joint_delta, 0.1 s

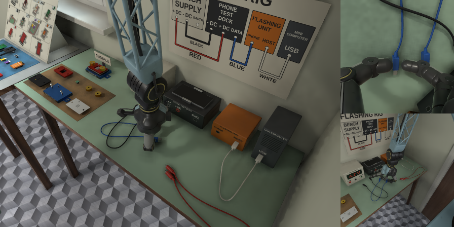R joints 15 46 10 124 -3 3 -44, 609 -26 18, 14 11 -98, 76 62 17, 14, tips 0 -20 158, 30 125 157, 0 17 160, -30 124 157. Torso joints 579. Camera 248 -457 676, 52 50 -69, 71 -70 3

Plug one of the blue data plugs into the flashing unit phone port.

R495500499497501502502501t500500500i500500500m500500500r500500500
